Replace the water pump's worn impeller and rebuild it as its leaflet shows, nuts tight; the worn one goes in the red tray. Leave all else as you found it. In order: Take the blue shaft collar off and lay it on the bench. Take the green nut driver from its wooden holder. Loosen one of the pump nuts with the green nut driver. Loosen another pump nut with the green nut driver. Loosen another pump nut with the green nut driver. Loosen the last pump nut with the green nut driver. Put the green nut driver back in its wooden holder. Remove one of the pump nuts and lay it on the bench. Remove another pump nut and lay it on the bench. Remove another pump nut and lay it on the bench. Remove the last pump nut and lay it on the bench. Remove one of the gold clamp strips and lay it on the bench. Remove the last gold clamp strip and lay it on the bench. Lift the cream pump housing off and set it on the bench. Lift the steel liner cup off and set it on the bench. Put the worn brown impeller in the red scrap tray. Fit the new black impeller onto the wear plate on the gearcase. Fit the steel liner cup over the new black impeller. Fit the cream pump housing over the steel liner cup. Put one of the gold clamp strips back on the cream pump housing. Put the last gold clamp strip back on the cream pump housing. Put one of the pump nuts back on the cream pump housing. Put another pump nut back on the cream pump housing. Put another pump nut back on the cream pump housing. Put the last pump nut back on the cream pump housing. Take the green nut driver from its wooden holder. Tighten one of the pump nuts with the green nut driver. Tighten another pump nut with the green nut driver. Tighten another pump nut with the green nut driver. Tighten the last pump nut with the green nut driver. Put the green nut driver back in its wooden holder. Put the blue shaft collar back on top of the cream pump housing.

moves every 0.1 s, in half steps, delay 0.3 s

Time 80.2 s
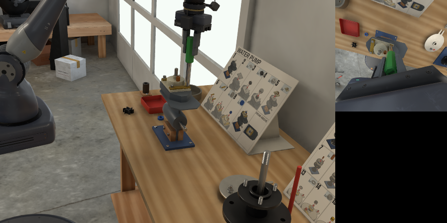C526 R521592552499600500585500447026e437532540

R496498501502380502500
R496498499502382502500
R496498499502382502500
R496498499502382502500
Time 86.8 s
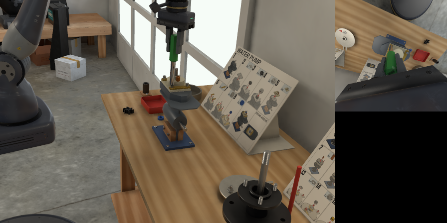C526 R507590547500600500417500556026e423522537

R498508498500478500500
R498500498500452500500
R498498498502422502500
R498498498502398502500
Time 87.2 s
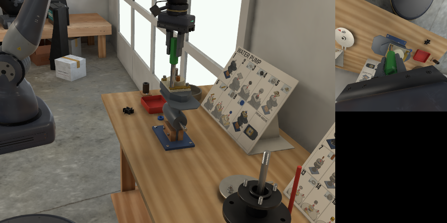C526 R507593547500600500417500556026e424522537

R498498498500390502500
R500498498500388502500
R500496498500388502500
R498496498502388500500
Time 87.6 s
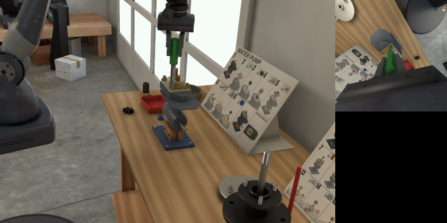C526 R508593547500600500400500495026e424522537

R498498498502386500500
R498498500500388500500
R500498500500388500500
R498498500500388500500
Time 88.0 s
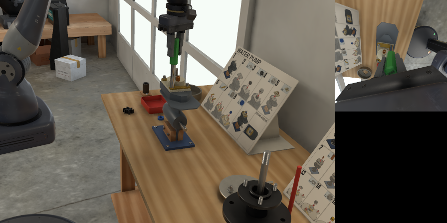C526 R508593547500600500437500422026e424523537

R498498500500388500500
R498498500500388500500
R498498500502390500500
R498498500502388502500
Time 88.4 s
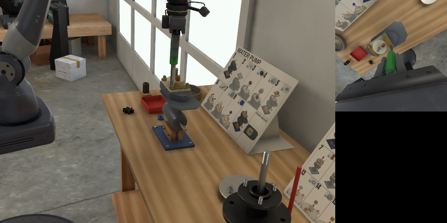C526 R508593547500600500516500401026e424523537

R498498500502388500500
R498498500502388500500
R498498500502388500500
R498498500502386502500
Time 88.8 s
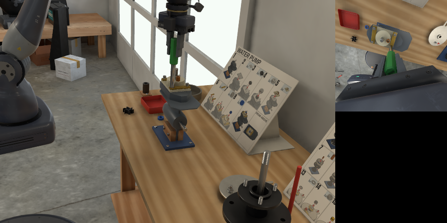C526 R508593547500600500584500446026e424523537

R498498500502388500500
R496498499502388500500
R496498499502386500500
R498498498502388502500
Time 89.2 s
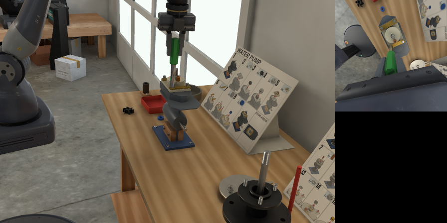C526 R508593547500600500597500526026e424523537

R498498498500388502500
R498496498500396502500
R496490499500440500500
R498484498500490500500
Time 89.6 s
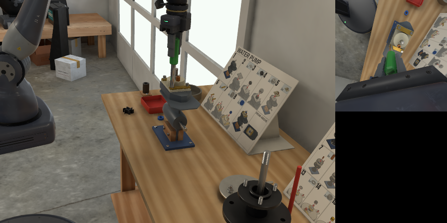C526 R507593547500600500545500589026e424522537

R498486500500550500500
R498494500500594500500
R500498500500612500500
R500498500498616500500
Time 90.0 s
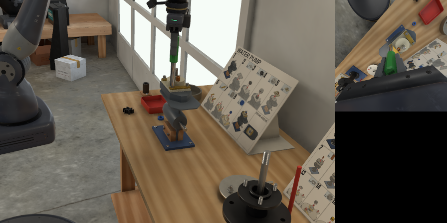C526 R507591547500600500516500599026e424522537

R500498500498618500500
R500498500498618498500
R500498498500618498500
R498498498500616500500
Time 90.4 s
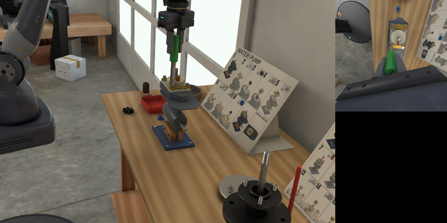C526 R507591547499600500584500554026e424522537

R498498498500616500500
R500498500498618500500
R500498498498620500500
R500498498500620500500
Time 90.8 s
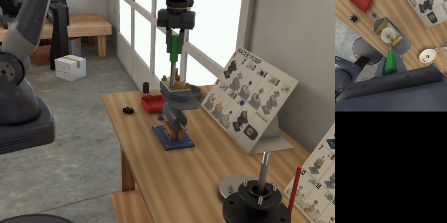C526 R508591547500600500596500471026e424522537

R498498498500618500500
R498498498498618500500
R498498498498618500500
R498498498498618498500
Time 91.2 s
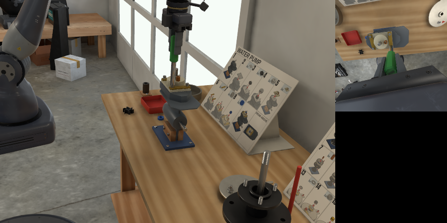C526 R508591547500600500537500407026e424522537

R498498498500618498500
R498498500500620498500
R498498498500618500500
R498498498498618500500
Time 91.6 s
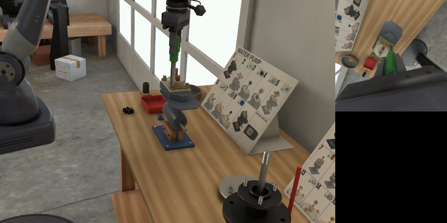C526 R508591547500600500453500412026e424522537

R498498498498618500500
R498498500500618498500
R498498500500618498500
R498496498498610500500
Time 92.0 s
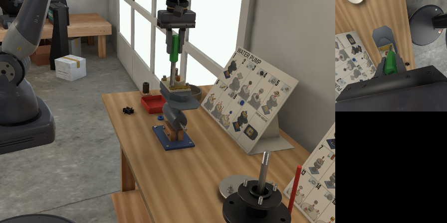C526 R508591547500600500402500481026e424522537

R498498500498570500500
R498498500500526500500
hold
hold
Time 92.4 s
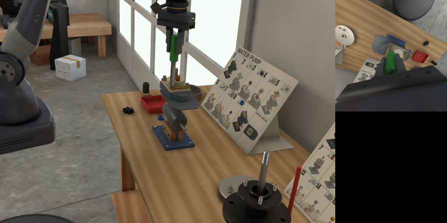C526 R507590547500600500418500558026e424522537

R498500498
R500504500
R500508500
R498510500500492500500
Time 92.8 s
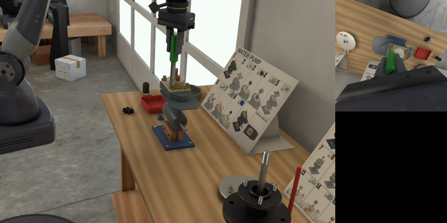C526 R507591547500600500421500562026e424522537

R498506498500452500500
R498502498502408500500
R498498498502388500500
R498498498500382500500
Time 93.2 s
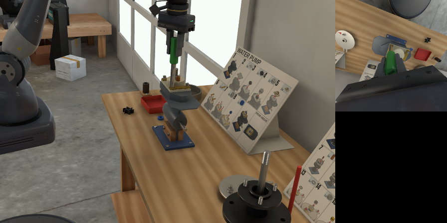C526 R508593547500600500417500556026e424522537

R500498498500382500500
R500498498500382502500
R500498498500382502500
R498498500500382500500
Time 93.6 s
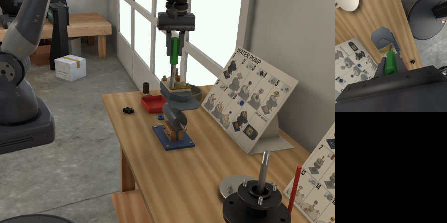C526 R507593547500600500403500476026e424522537

R498498500500382500500
R498498500500382500500
R500498498502380502500
R498498498502380502500
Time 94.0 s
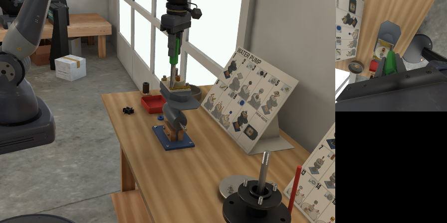C526 R508593547500600500456500410026e424522537

R498498500500380500500
R498498500500380500500
R498498500500382500500
R498498498502384500500
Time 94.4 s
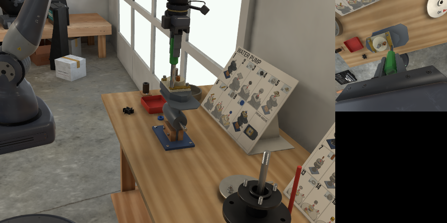C526 R508593547500600500542500409026e424523537

R498498498502382500500
R498498500500382500500
R498498500500382500500
R498498498500380500500
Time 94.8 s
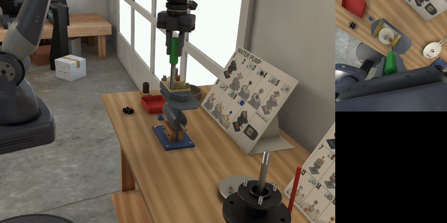C526 R508593547500600500597500476026e424522537

R498498498502382502500
R498498498502382500500
R498498498502382500500
R498498498500390500500
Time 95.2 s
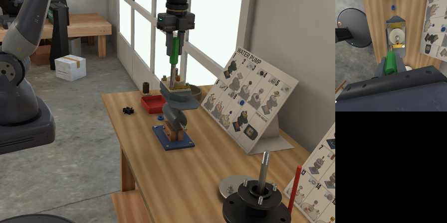C526 R507592547500600500580500560026e424522537

R498490498500434500500
R498484498500488500500
R498486498500550500500
R498494500500596500500
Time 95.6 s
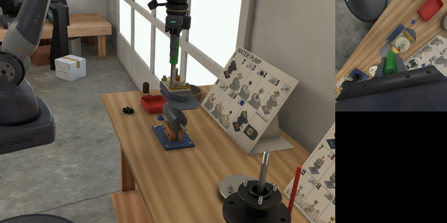C526 R507592547500600500518500598026e424522537

R500496500498614500500
R500498500498618500500
R500498500498616500500
R498498500500616498500
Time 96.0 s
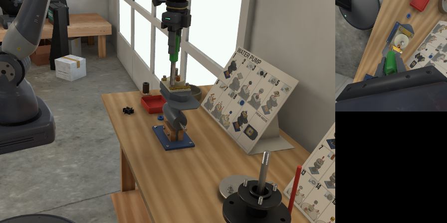C526 R507590547500600500554500584026e423522537

R498498500500616498500
R498498500500618500500
R500498498498618500500
R500498498498616500500
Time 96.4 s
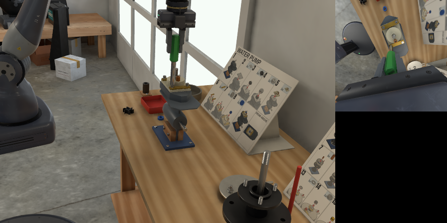C526 R507590547500600500599500513026e424522537

R500498498500616500500
R500498498500618500500
R498498498500618500500
R498498498498620500500
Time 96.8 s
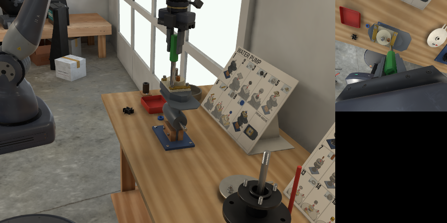C526 R508590547500600500573500432026e424522537

R498498498498618500500
R498500500498616498500
R498500498500618498500
R498498498500618498500
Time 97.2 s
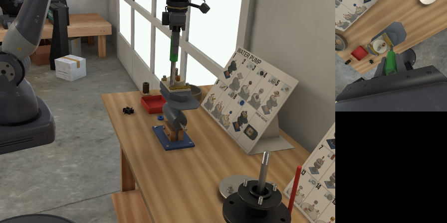C526 R508590547500600500494500400026e424522537

R498496498500620500500
R498496500500618500500
R498498498498618500500
R498498498498618500500
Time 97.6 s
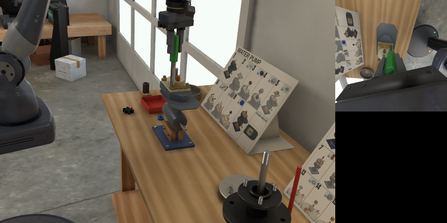C526 R508590547500600500420500440026e424522537

R498498500498620498500
R498498500500612498500
R498498500500568500500
R498498498500524500500
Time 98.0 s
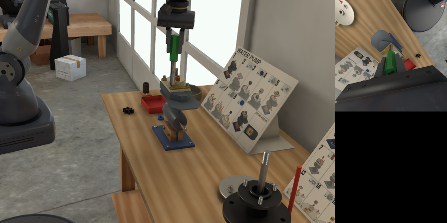C526 R507590547500600500403500525026e424522537

hold
R498498498500500500500
hold
R500500500
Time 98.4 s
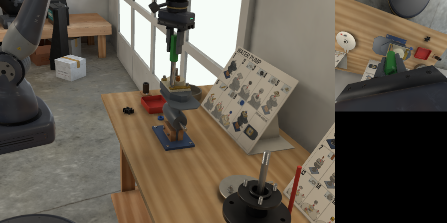C526 R507590547500600500421500562026e424522537

R498504500
R498508500
R498508498500492500500
R498506498500452500500
R498502498500408500500
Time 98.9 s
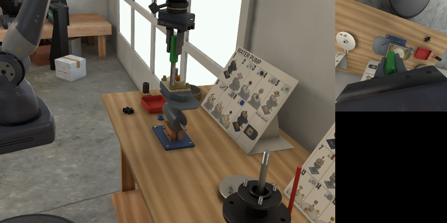C526 R507591547500600500421500562026e424522537

R498500498500386500500
R500498498500380502500
R500498498500380502500
R500498498500382502500
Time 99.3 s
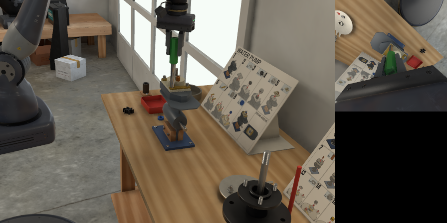C526 R507592547501600500402501521026e424522537

R498498498500384500500
R498498498500382500500
R500498500500380500500
R500498500500380502500
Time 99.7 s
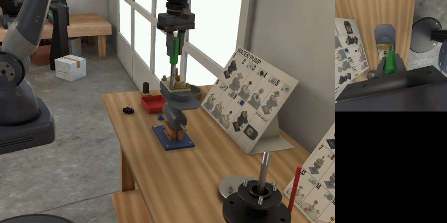C526 R508592547500600500422500437026e424522537

R500498500500382500500
R498498498502382500500
R498498498502380500500
R498498500500380500500
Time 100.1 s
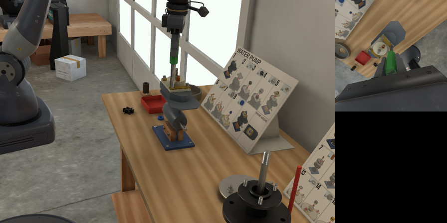C526 R508592547500600500488500401026e424523537

R498498500500382500500
R498498500500382500500
R498498498502382500500
R498498498502380500500
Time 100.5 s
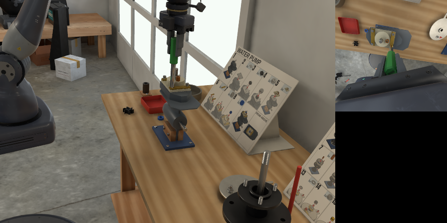C526 R508592547500600500577500437026e424523537

R498498498500380500500
R498498500500380500500
R498498498500382500500
R498498498502382500500
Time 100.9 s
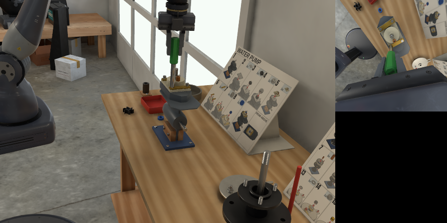C526 R508592547500600500598500520026e424522537

R498498498502384500500
R498498498500390500500
R498490498500436500500
R498484498500490500500
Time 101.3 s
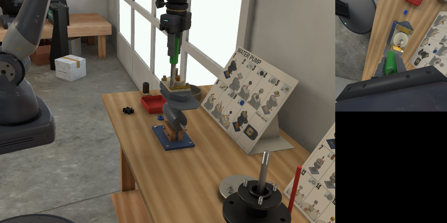C526 R507592547500600500546500589026e424522537

R498486498500550500500
R500494500498594500500
R500498500498614500500
R498498500500616500500
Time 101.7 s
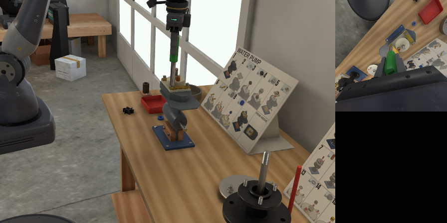C526 R507590547500600500516500599026e423522537

R498498500500616498500
R500498500498618500500
R500498500498616500500
R500498500500616500500
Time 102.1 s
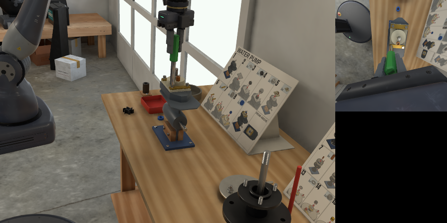C526 R507590547500600500584500554026e424522537

R498498498500618498500
R500498498498620500500
R500498498498618500500
R500498498500618500500
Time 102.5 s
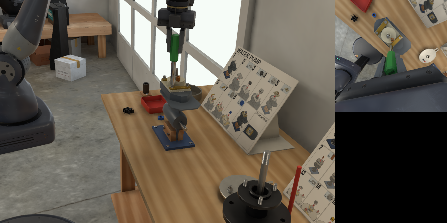C526 R508590547500600500595500470026e424522537

R498498498500618498500
R498498498500616500500
R498498500498618500500
R498498498498620500500
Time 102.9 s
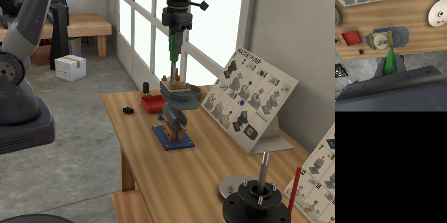C526 R508590547500600500537500407026e424522537

R498498498500620498500
R498498498500618498500
R498498498500618500500
R498498498498618500500
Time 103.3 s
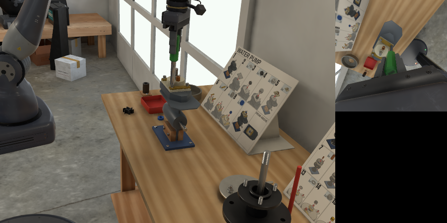C526 R508590547500600500452500412026e424522537

R498498498498618500500
R498498500500616498500
R498498500500618498500
R496498501498610500500
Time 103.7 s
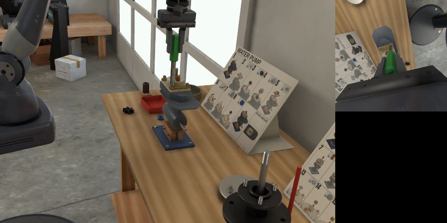C526 R508590547500600500402500481026e424522537

R498498500498570500500
R498498500500526500500
hold
R498498498
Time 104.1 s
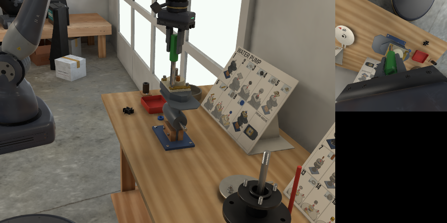C526 R507590547500600500419500558026e424522537

hold
R500500498
R500502498
R500508500
R498510500500492500500
R498506498500452500500
